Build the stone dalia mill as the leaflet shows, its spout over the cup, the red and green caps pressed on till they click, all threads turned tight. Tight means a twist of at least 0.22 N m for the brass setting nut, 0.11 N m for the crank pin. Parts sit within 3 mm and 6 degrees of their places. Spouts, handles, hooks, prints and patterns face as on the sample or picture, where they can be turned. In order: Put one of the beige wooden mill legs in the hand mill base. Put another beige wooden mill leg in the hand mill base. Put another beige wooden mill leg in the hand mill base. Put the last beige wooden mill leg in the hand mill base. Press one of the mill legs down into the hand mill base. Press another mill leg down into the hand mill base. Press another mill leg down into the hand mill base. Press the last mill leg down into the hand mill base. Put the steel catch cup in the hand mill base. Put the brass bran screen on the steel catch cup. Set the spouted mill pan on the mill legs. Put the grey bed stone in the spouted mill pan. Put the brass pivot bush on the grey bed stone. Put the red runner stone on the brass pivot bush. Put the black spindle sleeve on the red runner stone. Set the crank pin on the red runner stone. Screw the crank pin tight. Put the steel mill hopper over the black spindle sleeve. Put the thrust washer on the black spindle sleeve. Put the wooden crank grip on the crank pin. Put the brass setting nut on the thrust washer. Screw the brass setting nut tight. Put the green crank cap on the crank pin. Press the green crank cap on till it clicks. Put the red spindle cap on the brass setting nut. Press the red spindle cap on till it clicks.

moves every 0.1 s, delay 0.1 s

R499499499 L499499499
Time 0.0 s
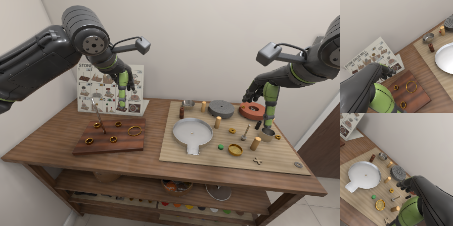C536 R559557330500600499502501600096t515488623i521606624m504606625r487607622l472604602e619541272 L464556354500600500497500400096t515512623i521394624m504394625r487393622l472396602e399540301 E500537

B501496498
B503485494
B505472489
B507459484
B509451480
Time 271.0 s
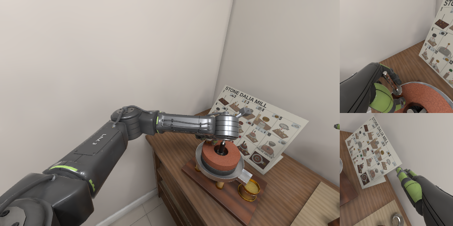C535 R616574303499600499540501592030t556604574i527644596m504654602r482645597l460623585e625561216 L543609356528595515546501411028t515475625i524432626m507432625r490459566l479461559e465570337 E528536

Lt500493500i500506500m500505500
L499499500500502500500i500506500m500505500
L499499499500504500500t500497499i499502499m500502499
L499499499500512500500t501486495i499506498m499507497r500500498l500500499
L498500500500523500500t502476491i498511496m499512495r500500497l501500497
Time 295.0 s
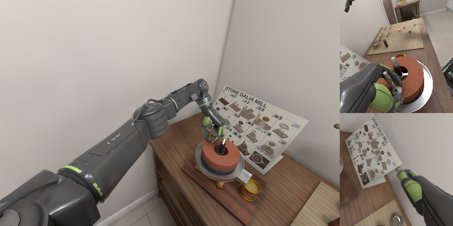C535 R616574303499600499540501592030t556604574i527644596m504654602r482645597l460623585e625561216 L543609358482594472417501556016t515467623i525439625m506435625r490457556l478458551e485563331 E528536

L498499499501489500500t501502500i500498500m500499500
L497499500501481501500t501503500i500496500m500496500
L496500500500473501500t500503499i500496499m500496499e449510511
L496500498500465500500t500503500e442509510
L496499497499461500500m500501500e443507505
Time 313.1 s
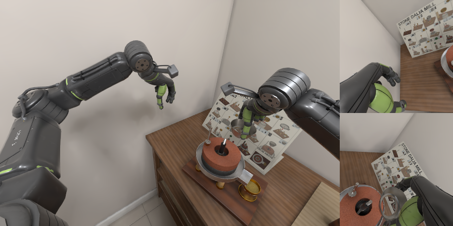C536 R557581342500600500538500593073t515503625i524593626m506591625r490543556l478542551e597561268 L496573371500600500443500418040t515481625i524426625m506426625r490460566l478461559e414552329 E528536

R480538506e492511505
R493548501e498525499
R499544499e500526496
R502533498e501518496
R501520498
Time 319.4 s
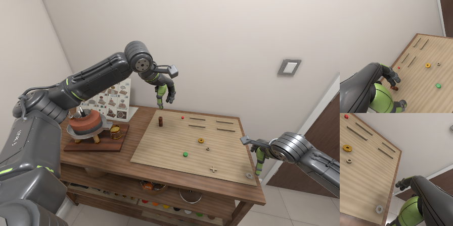C535 R586622337502600498538501593096t515491624i524603625m506603625r490540566l479539559e612579247 L496572371499600500443500418040t515481625i524426625m506426625r490460566l478461559e413552330 E528536

hold
hold
hold
Ri500501500 L501498497
Rt500499500i498501500m500488499
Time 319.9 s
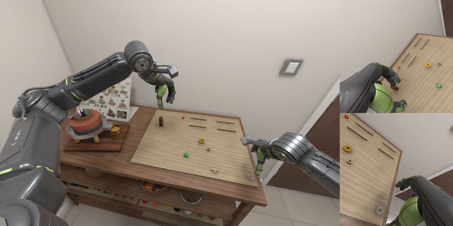C535 R586622336502600498538501593096t515491624i524603625m506603625r490540566l479539559e612578246 L496572371500600500443500418040t515481625i524426625m506426625r490460566l478461559e414552330 E528536

Ri495502499m499461489
Rt500498499i493501499m499445465
Rt500498499i493502499m500456453
Rm501479462
Ri498503499
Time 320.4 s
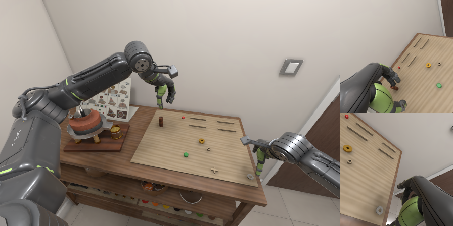C536 R586622336502600498538501593071t515489623i516604624m505546586r490540566l479539559e612578246 L496573371500600500443500418040t515481625i524426625m506426625r490460566l478461559e414552329 E528536

Rm501499494
hold
hold
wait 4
R501504499501500502500t500504501i500498501
R503510499502501504500t500516501i500488501
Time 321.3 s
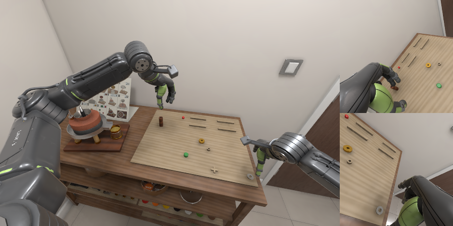C535 R586622336502600498538501593071t515488623i515605624m506544575r490540566l479539559e613579246 L496572371500600500443500418040t515481625i524426625m506426625r490460566l478461559e414552329 E528536

R506519498503503507500t500518498
R509527498505503510500t500515495i500487497
R511534498506504513500t500512487i500488488
R510534498507504513500t501510485i501487483
R509534498506503511500t501510488i501489486
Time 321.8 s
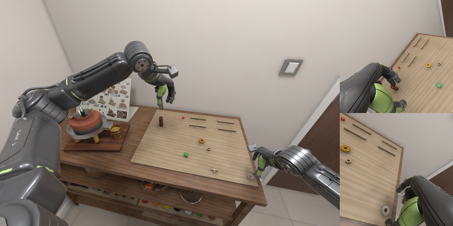C535 R588634336487599505542501591041t515509618i515586622m506544575r490540566l479539559e613586239 L496572371500600500443500418040t515481625i524426625m506426625r490460566l478461559e414552329 E528536

R506530498505502508500t501505494i501497493
R503522498t500503498i500497498
R501513499501501501500t500503499i500499499
R500505499t500506499i500496499m500500498r500500499l500500499e499500502
R500501499t500502500i500498500m500500499r499500500l500499500
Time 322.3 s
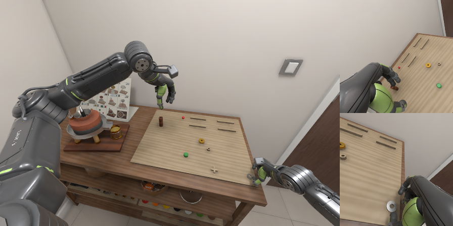C535 R591648336476596512545500589026t516519606i516576607m506544575r490540566l479539559e612594234 L496572371500600500443500418040t515481625i524426625m506426625r490460566l478461559e413552330 E528536

Rt501504499i501494499m500500497r500500498l500500499
Rt500497501i500501501m500500501r500500501l500500501
R499499499t500497500
R498504500500500501500
R497510502i500501500
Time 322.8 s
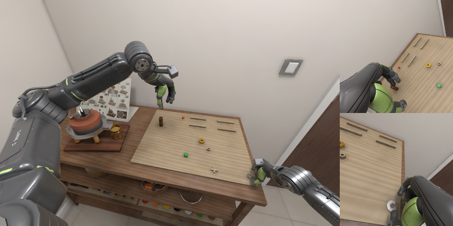C535 R591649336476596513545500589024t516520606i517574608m506544574r490540566l478539559e612594234 L496573371500600500443500418040t515481625i524426625m506426625r490460566l478461559e414552330 E528536

R498514501
R499514500
R501509499
hold
R500501498
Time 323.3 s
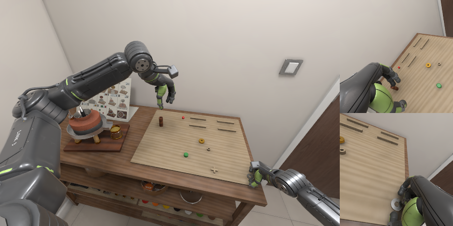C535 R590654337475596513545500589025t517519606i517574607m506544574r490540566l478539560e610596235 L496573371500600500443500418040t515481625i524426625m506426625r490460566l478461559e414552330 E528536

hold
Rt500504500i500495500
hold
hold
Ri500495500
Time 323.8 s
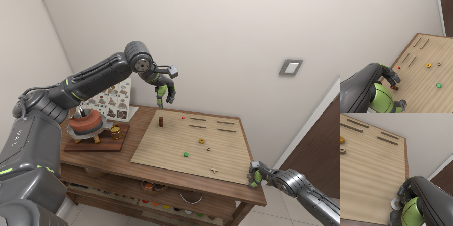C535 R590654337475596512545500589021t517520606i517570607m506544574r490540566l478539560e610596235 L496573371500600500443500418040t515481625i524426625m506426625r490460566l478461559e414552330 E528536

hold
Ri500495500
Rt500505500i500495500
hold
Rt500505500i500495500
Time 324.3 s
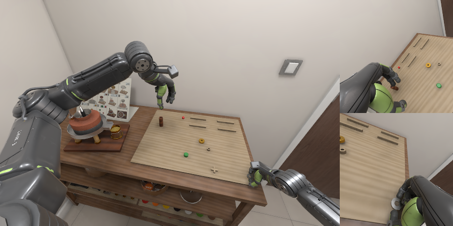C535 R590654337475596512545501589016t517523606i518565608m506544574r490540566l478539560e610596235 L496573371500600500443500418040t515481625i524426625m506426625r490460566l478461559e414552330 E528536

Ri500495500
Rt500505500
Rt500501500i501498499r500500499
Rt500503498i501495497m500500498r500500497l501500498
Rt500504497i501494496m500500497
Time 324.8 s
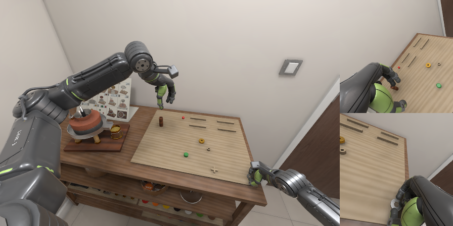C535 R590654337475596513545500589012t518526607i518563608m506544574r490540566l478539560e610596235 L496573371500600500443500418040t515481625i524426625m506426625r490460566l478461559e414552330 E528536

Rt499505498i501493497m500500497r500500497l501500497
Rm500500497r500500497
Rm500500497r500500497l501500498
Rm500500497r500500497l500500498
hold
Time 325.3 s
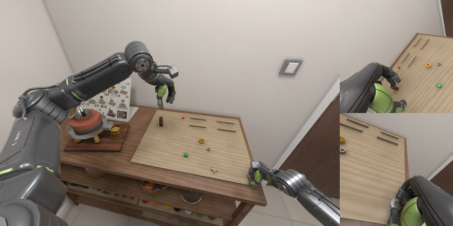C535 R590654337475596513545500589012t518527607i518563608m506544569r490540561l479539556e610596235 L496573371500600500443500418040t515481625i524426625m506426625r490460566l478461559e414552330 E528536

Rm500500497r500500497l500500498
R500499499
R500495499m500500497r500501497l500501498
R500492500
R500490500t498501498i501494497m500501497l500501498
R500488498t499500499i501496498m500501499r499502500l500501499
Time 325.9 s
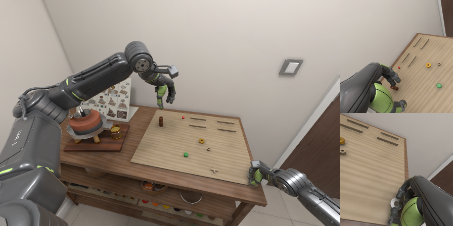C536 R590652337475596512545500589011t518527607i518564609m507544565r490541557l478540552e610595235 L496573371500600500443500418040t515481625i524426625m506426625r490460566l478461559e413552329 E528536

R501484498i501495497m500500501l500501500
R500475501r500501502l500500501
R500465504m500500502l501500502
R499456508e506480510
R499452510e505477513
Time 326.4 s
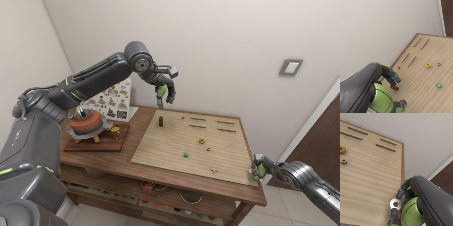C535 R590642338475596513545500589012t517526607i518563608m507544565r490542558l478541553e612591236 L496572371500600500443500418040t515481625i524426625m506426625r490460566l478461559e413552330 E528536

R499451510e503478514
R499449510500500501500
R499450510
R500450511t499501498i500497499m500499501l500499500
R500450511
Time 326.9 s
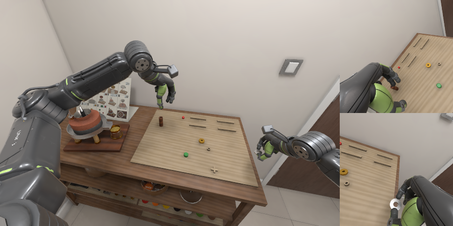C535 R590613344474596513545501589012t517526607i518563608m506545566r490542559l479541554e614577244 L496572371500600500443500418040t515481625i524426625m506426625r490460566l478461559e414552329 E528536

R499450510
R499454509e495474517
R499461508
R500471505
R500482502
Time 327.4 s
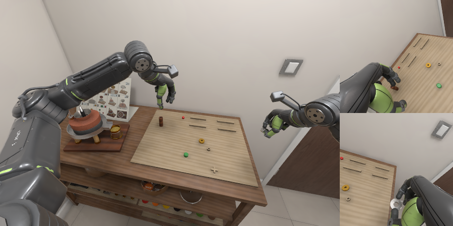C536 R590590350475596512545501589012t517526606i518563608m507544567r490542559l479540554e612566252 L496572371500600500443500418040t515481625i524426625m506426625r490460566l478461559e414552329 E528536

R501491500
hold
hold
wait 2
R501500499
hold
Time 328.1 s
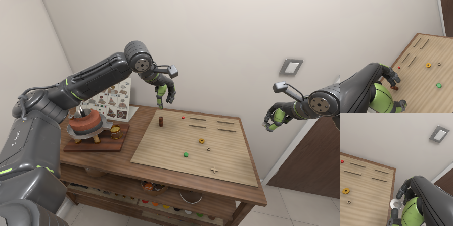C536 R590587351475596512545501589012t517526606i518563608m507544567r490542559l479540554e611565252 L496572371500600500443500418040t515481625i524426625m506426625r490460566l478461559e414552329 E528536

hold
hold
B500502502
B501508509
B502516520
B503525531
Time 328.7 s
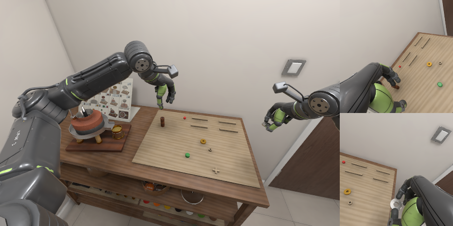C535 R590587351474596513545500589012t516526606i518563608m507544567r490542559l479540554e611565252 L495572371499600500443500418040t515481625i524426625m506426625r490460566l478461559e414552330 E528536

B503533540
B504541549
B504547557
B504552563
B504555568
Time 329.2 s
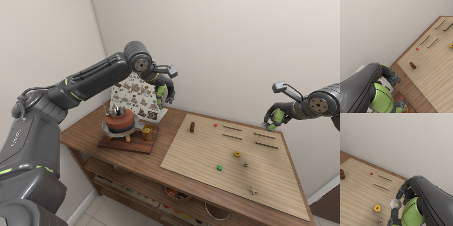C536 R590587351474596512545501589012t516526606i518563608m507544567r490542559l479540554e611565252 L495573371500600500443500418040t515481625i524426625m506426625r490460566l478461559e413552329 E528536

B504558572
B504560574
B504562575
B504560573
B504558571
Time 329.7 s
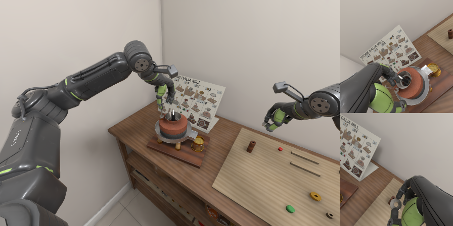C536 R590587351475596512545501589012t516526606i518563608m507544567r490542559l479540554e615565246 L496573370500600500443500418040t515481625i524426625m506426625r490460566l478461559e419552329 E528536

B504556569
B503551563
B503545555
B503539547
B503532539
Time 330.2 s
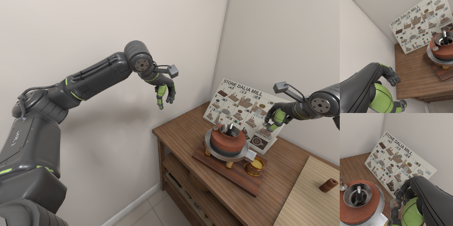C536 R590587350475596512545501589012t516526606i518563608m507544567r490542559l479540554e615565248 L496573370500600500443500418040t515481625i524426625m506426625r490460566l478461559e418552328 E528536

Rt501501500 B503524530
B502515519
B501507509
hold
hold
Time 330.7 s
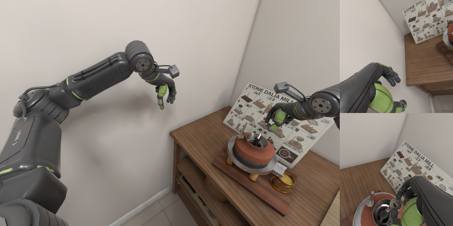C536 R591587350475596512545501589012t518526607i518562608m507544567r490542559l479540554e613565251 L497572370500600500443500418040t515481625i524426625m506426625r490460566l478461559e415552329 E528536

hold
hold
hold
hold
hold
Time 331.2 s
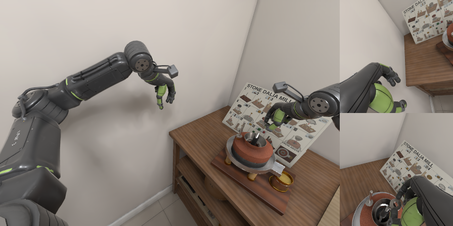C536 R590587351475596512545501589012t518526607i518562608m507544567r490542559l479540554e612565252 L496573371500600500443500418040t515481625i524426625m506426625r490460566l478461559e414552329 E528536

hold
R500503499500501500500
R499507500500503500500
R497514502500505500500t499502498
R496518503501507499500
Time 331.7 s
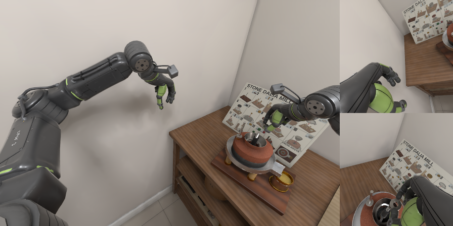C535 R589591352475596513549501587012t518526607i518562608m507544567r490542559l479540554e611567253 L496572371500600500443500418040t515481625i524426625m506426625r490460566l478461559e413552329 E528536

R497516502
R499511500500502500500
R501504498
R501500498
hold
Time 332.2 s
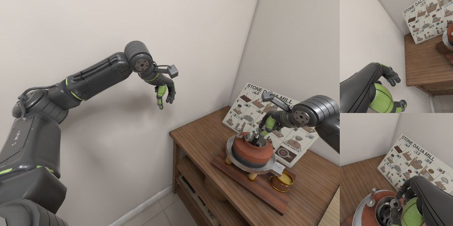C536 R589596353476596514553500585012t517526606i518563608m507544567r490542559l479540554e610569253 L496572371500600500443500418040t515481625i524426625m506426625r490460566l478461559e414552329 E528536

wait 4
R500498498
hold
hold
hold
R502501499502500504500
R503503499504500508500
R503505498504500508500
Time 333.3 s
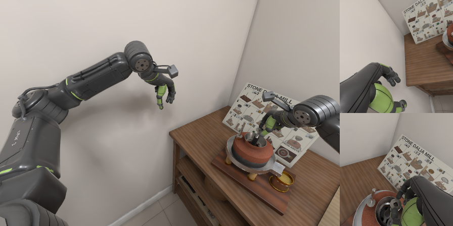C536 R589596353474595516553500585012t517526606i518563608m507544567r490542559l479540554e610570253 L496572371500600500443500418040t515481625i524426625m506426625r490460566l478461559e414552329 E528536

R502504498503500505500
R501505498
R500504499
R500503499
hold
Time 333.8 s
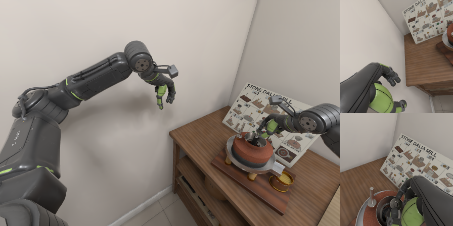C535 R589599353467592520553501585012t517526606i518563608m507544567r490542559l479540554e611574250 L496572371500600500443500418040t515481625i524426625m506426625r490460566l478461559e413552329 E528536

hold
hold
R500502498
R500506498
R500510499
R500511499
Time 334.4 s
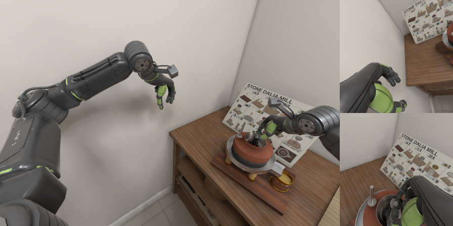C535 R589602353467592519553501585012t517526606i518563608m507544567r490542559l479540554e611575249 L496572371500600500443500418040t515481625i524426625m506426625r490460566l478461559e414552329 E528536

R500510498
R500507498
hold
hold
hold
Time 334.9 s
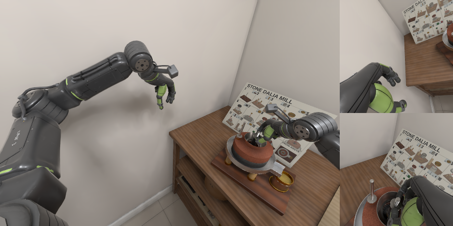C536 R589606353467592519553501585012t517526606i518563608m507544567r490542559l479540554e611577249 L496572371500600500443500418040t515481625i524426625m506426625r490460566l478461559e413552329 E528536

Rt500501499i500498499
R501497499t501500500i500499500
Rt500498500i500502500
R500496498t499495500i499505500
R500493498t499491501i499512500m500500502r500499502l500500502
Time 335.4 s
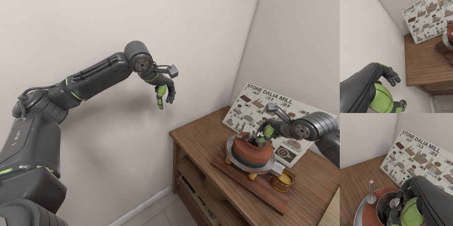C536 R589605353467592520553501585012t518526606i518563608m507544567r490542559l479540554e611577249 L496572371500600500443500418040t515481625i524426625m506426625r490460566l478461559e414552329 E528536

R500488499t499495500m500500504r500500502l500499504
R500486499m500500506r500500502
R500487498i500502499r500500502l501499504
R500491498m500500503l500500502
Rm500500502r500500502l500500502
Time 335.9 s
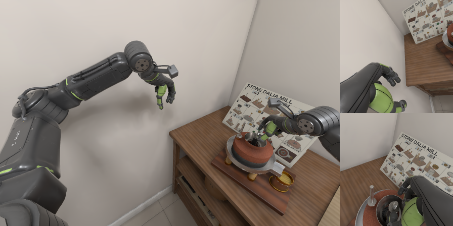C536 R589600353467592520553501585025t516519606i517575608m507543572r490542562l478539558e611574250 L496572371500600500443500418040t515481625i524426625m506426625r490460566l478461559e414552329 E528536

Rr500500502l500500501
hold
Rr500500502
Rt501499504i500503506m499500504r500499501
Rt503491513i501513515m499505522
Rt502480517i502524516m498527543r500499501
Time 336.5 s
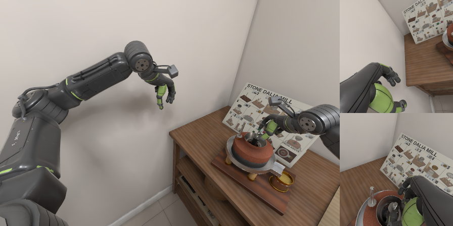C536 R589599353467592519553501585026t517518608i517577611m506543577r490541565l478539559e611574250 L496572371500600500443500418040t515481625i524426625m506426625r490460566l478461559e414552329 E528536

Rt497474513i504526510m499552545
Rt498479505i505514503m500552528
Rt498488500i505504501m503537509
Rt499495499i503502500m502518500
hold
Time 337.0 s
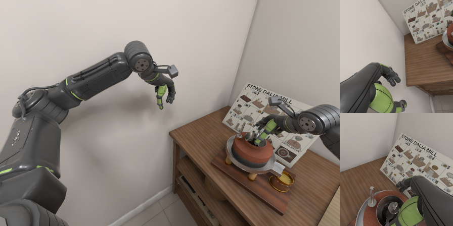C536 R589599353467592519553501585096t516489623i523604625m506602626r490540566l478539559e611574250 L496572371500600500443500418040t515481625i524426625m506426625r490460566l478461559e414552329 E528536

Rm500504499
R501499498t500505501i501495501m500495500
R505500496t500511501i501488501m500488500e503497497
R512502492499501499500t500515501i500487501m500488500
R522504485498502498500t500513500i500489500m500488500
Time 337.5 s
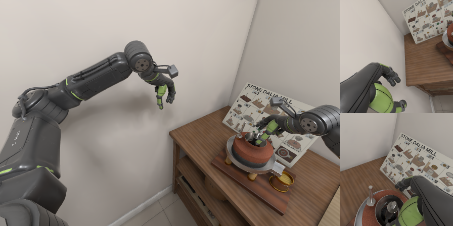C536 R591600351468593519554501584081t515499625i524594626m506595625r490540566l478539559e613573248 L496572371500600500443500418040t515481625i524426625m506426625r490460566l478461559e414552329 E528536

R531506479498503497500t500511500i500489500m500488500
R539508475498504496500t500506500i500490500m500489500
R542510473497505496500t500506500i500496500m500495500
R543510473497505496500t500501500i500501500m500500499
R543510472497505495500t500509499i500497499m500496499r500500499l500500499e511498475
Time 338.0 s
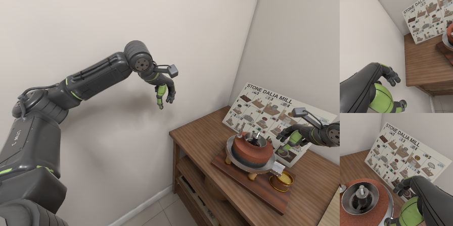C535 R609604340474595517559502581058t515510624i524583626m506583625r490540566l478539559e617574239 L496572371500600500443500418040t515481625i524426625m506426625r490460566l478461559e413552329 E528536

R543510472497505495500t500502500i500497500m500498500r499500500l501500500e510496476
R542509473497505496500t500512499i500494500m500494500r500500499l501500499
R542510473497505496500t500498500i500500501m500500501r500500501l500500501
R542510473496505495500i500501500
R543510473496504495500
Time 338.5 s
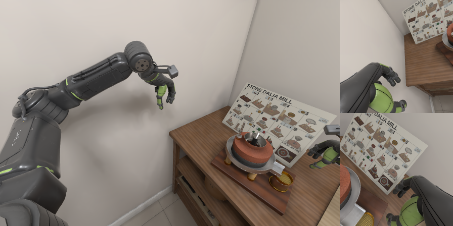C535 R635611324485598512567501574050t515515624i524581626m506580625r490540566l479539560e623573223 L496572371500600500443500418040t515481625i524426625m506426625r490460566l478461559e413552330 E528536

R543509473496504496500m500501500
R542510473496505496500
R542510473496505496500
R542510473497505496500e503495489
R542509473497505496500e502496491
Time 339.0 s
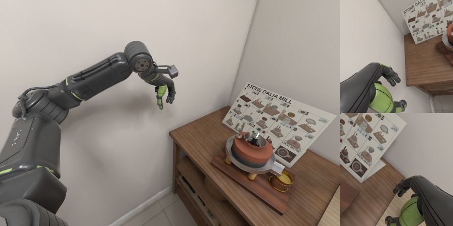C535 R656617311492599507573501569053t515513624i524581626m506581625r490540566l478539560e624573216 L496572371500600500443500418040t515481625i524426625m506426625r490460566l478461559e413552330 E528536

R542509473496505496500e501499495
R539511475496505496500
R532516480497504497500
R521520486498502498500
R510519493499501498500
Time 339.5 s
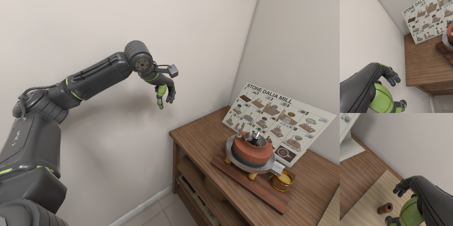C535 R676624298498600501578501562053t515513624i524581626m506581625r490540566l478539560e624572213 L496572371500600500443500418040t515481625i524426625m506426625r490460566l478461559e413552330 E528536

R503515497
R499507499
hold
hold
hold
hold
